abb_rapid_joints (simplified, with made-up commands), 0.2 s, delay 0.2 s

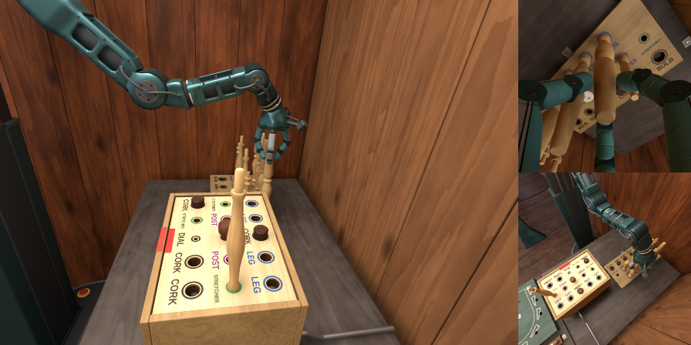R joints -1 40 67 11 -69 163, 654 25 242, 0 0 -100, -96 -29 0, 28, tips 0 -22 152, 19 11 152, -19 11 152. Torso joints 779. Base. Camera 486 -723 557, 16 88 -44, 99 -14 8
MoveAbsJ [-0.5,39.9,67.0,11.0,-68.6,163.3], v10, fine, tool0;
g_MoveTo 27.8;
Set_thumb [0.0,-21.9,152.1];
Set_index [19.3,11.1,152.2];
Set_middle [-19.4,11.2,152.2];
Set_torso [779.2];
Set_base [0.0,0.0,0.0];

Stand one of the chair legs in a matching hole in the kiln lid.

MoveAbsJ [-0.4,39.7,66.0,11.1,-67.3,163.0], v20, fine, tool0;
g_MoveTo 5.8;
Set_thumb [0.0,-16.8,152.2];
Set_index [13.5,7.8,151.4];
Set_middle [-13.7,7.9,151.4];
